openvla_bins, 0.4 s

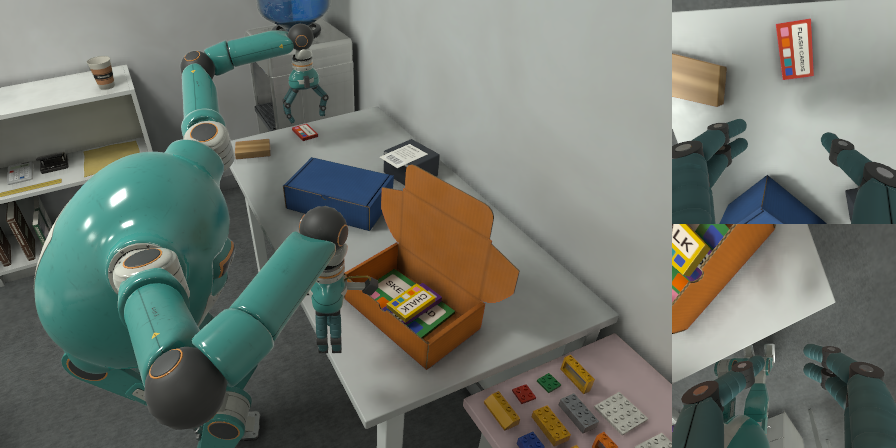R -9 193 945, 4 79 62, -1 62 -79, 42, tips 0 -30 146, 12 29 147, -12 29 146. L -91 -336 1624, 4 80 60, 95 -21 22, 81, tips 0 50 145, 12 -48 146, -12 -48 146. Base. Camera 855, -4 -79 -62

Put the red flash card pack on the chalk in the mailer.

128 128 128 128 128 128 84 128 128 128 128 128 128 128 128 128 115 88 181 127 102 106 165 128 128 128 128 128 128 128 128 128 128 128 128
